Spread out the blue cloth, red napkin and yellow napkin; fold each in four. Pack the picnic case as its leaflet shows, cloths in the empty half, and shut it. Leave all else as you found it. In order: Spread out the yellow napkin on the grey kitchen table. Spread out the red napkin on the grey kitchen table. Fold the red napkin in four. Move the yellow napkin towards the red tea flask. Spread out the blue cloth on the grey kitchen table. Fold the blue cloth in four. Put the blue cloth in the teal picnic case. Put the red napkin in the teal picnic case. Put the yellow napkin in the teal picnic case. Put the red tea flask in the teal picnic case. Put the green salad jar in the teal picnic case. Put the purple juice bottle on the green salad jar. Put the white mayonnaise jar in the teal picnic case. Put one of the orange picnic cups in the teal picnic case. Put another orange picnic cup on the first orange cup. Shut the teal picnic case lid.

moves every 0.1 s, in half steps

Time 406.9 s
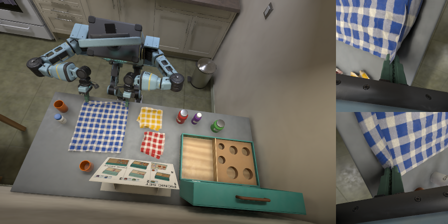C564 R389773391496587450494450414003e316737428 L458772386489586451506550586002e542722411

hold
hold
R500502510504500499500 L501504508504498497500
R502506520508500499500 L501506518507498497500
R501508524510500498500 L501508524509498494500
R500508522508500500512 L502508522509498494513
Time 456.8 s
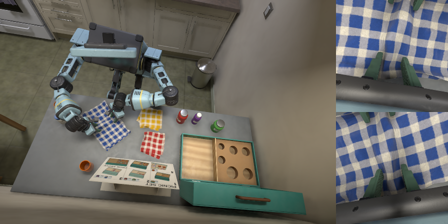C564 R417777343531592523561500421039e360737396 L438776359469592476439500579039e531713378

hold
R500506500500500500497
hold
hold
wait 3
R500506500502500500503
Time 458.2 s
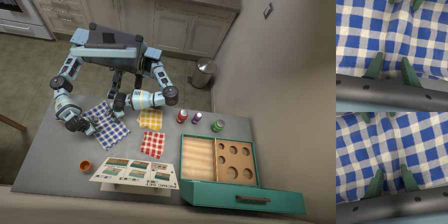C564 R417777343532592523561499421036e360737396 L438776359469592476439500579039e531713378

R500506498500500502497 L500506500500500500494
hold
R498506500500500500497
R498506500500500500490
R500506500502500500497 L500506498502500500494
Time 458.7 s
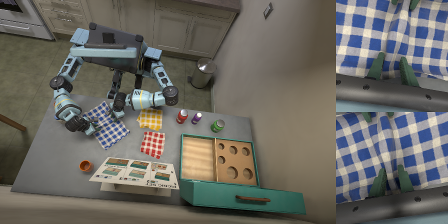C564 R417777343531592523561499421024e360737396 L438776360469592476439500579033e531713378

hold
R500506498
hold
R500506500500500502494 L502506498500500500495
hold
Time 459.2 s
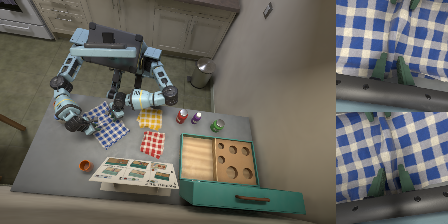C564 R417777343531592524561500421023e360737396 L438776359469592476439500579022e531713378

L500506500
R500506500500500500500
hold
hold
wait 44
R500506498500500500495 L500506500502500498494
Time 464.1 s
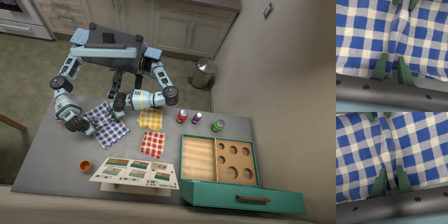C564 R417777343531592524561500421022e360737396 L438776359469592476439500579022e531713378

hold
R500506500500500500497 L500506500500500500500
hold
R500506500500500502493 L500506500500500500492
R500506500500500502493 L500506500502500500492
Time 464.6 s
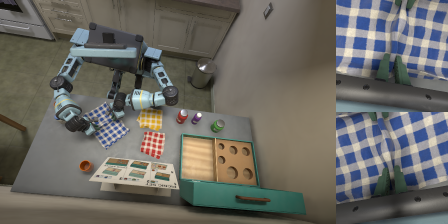C564 R417777343531592523561499421010e360737396 L438776359469592475439501579012e531713378

R500506498500500500495 L500506500502500500494
R500506498502500500495 L500506500502500500494
L500506500500500500495
L500506500500500500495
L500506500502500500495
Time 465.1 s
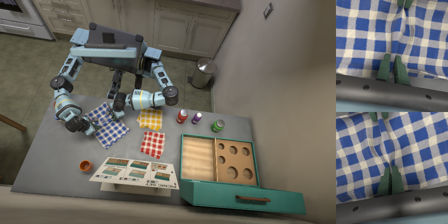C564 R417776343531592524561500421003e361736396 L438776359469592475439500579010e531713378

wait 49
R500508498
hold
hold
R500498498 L500498500
R500490498 L500486500
R498476498 L500474500
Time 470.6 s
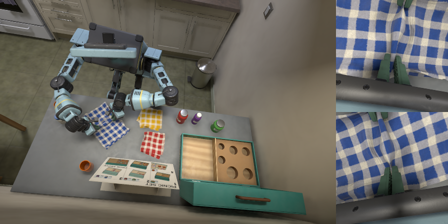C564 R417776343531592524561500421003e361736396 L438775359469592476439500579010e531713379

R498468500 L500466500
R500464500 L500464500e503478507
R500466500 L500466500
R500470500 L500470500
R500476498 L500476500
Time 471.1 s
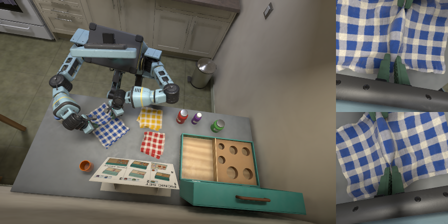C564 R417767343531592524561500421003e361731395 L438766359469592476439500579010e531708380

L500486500
R500498500
hold
hold
R500496500 L502496500
R500490500498500498500 L502490500498500498500
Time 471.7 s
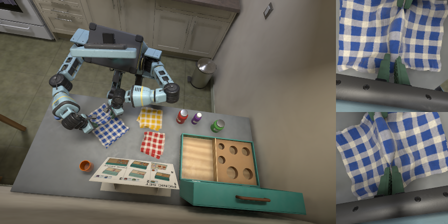C564 R417765343531592524561500421003e362730395 L438764359469592476439500579010e531708380

R500480500 L500480500
R498470500498500498500 L498472500498500498500
R498460498495500497500 L500460500495500497500
R500452498495500497500 L500452500495500495500e492492500
R500446500495500495500 L500446500495500495500
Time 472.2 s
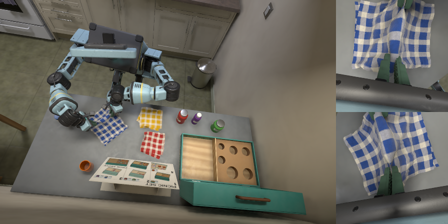C564 R417757343533592521561496421003e361726396 L438755359471592473439504579010e530704381

R500440500493500495500 L500444498495500495500e490490500
R498440500493500495500 L500440498493500495500e490490500
R500440500493500493500 L500442500493500493500e487496496
R501448496493502493500 L503446493493502493500e487496496
R502456489493504495500 L505454485493504493500e494494499
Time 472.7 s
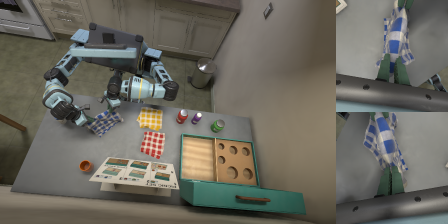C564 R417741343538591515560488421003e360719397 L438740359476591468440512579010e527702381

R506466480491510496500 L511468471491510496500
R509480472491518494500 L517480460489518494500
R510490466491522494500 L521490451491522494500
R509496464489522494500 L521496447491522494500
R511498463489522494500 L522498443489522494500
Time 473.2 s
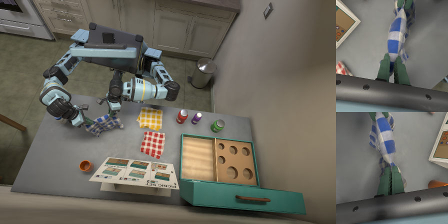C564 R419736336544590501547478414003e360716397 L442735348475590464454522586010e530704381

R511498463489524494500 L520498443489522496500
R511500463489524496500 L520500445489522496500
R511500463489522496500 L520500445487522496500
R513500463487522496500 L520500445487522496500
R513500463487522496500 L520500443487522496500
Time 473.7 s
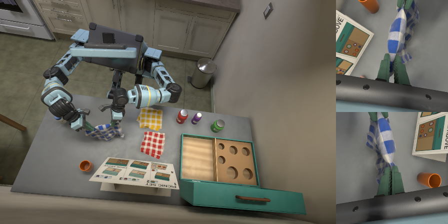C564 R422735326546587482527467409003e360717397 L447734333471587460473533591010e533708381

R512500465487522498500 L520502443489522498500
R513500463487524498500 L518500444489522498500
R513500463487524498500 L518500444487522498500e506508501
R514500465487522498500 L518500446487522498500
R514498467487520498500 L517500448488522500500
